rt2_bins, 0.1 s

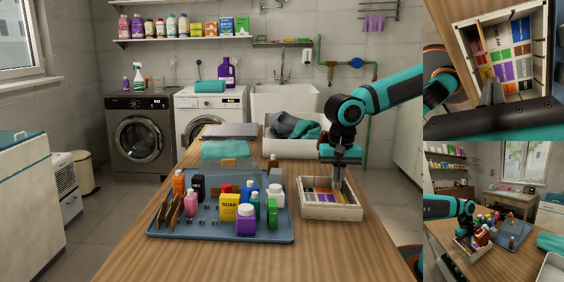R 456 181 873, 0 -1 -100, 99 12 0, 2. Base. Camera 541 1150 1293, 28 -91 -29, -96 -29 -3

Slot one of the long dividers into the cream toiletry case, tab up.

0 128 128 126 128 128 128 255 128 128 128
